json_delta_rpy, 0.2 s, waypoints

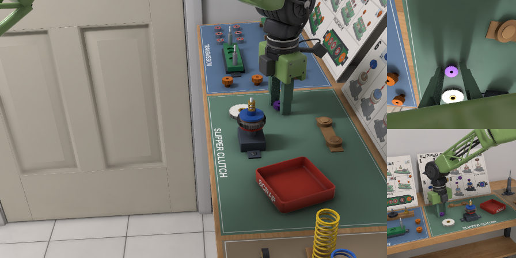R 1074 195 1, 0 0 -100, -8 -100 0, 35. Camera 512 -548 534, 36 77 -53, 89 -46 -6

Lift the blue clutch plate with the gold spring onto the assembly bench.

{"arm": {"position": {"x": -3.3, "y": -2.7, "z": 25.8}}}
